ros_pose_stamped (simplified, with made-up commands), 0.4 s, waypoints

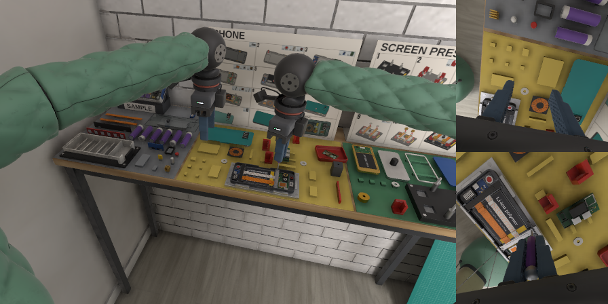R 741 349 68, 0 0 -100, 95 -30 0, 13. L 757 549 97, 0 0 -100, 100 3 0, 51. Camera 190 362 488, 77 17 -62, 24 -97 3
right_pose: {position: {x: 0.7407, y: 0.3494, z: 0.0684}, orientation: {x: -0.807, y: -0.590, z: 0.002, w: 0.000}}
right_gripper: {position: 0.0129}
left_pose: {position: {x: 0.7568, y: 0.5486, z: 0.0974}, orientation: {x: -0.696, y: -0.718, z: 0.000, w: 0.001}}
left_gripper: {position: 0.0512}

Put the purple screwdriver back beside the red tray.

right_pose: {position: {x: 0.7455, y: 0.3364, z: 0.0873}, orientation: {x: -0.802, y: -0.598, z: 0.000, w: 0.001}}
right_gripper: {position: 0.0000}
left_pose: {position: {x: 0.7581, y: 0.5466, z: 0.0975}, orientation: {x: -0.697, y: -0.717, z: 0.000, w: 0.001}}
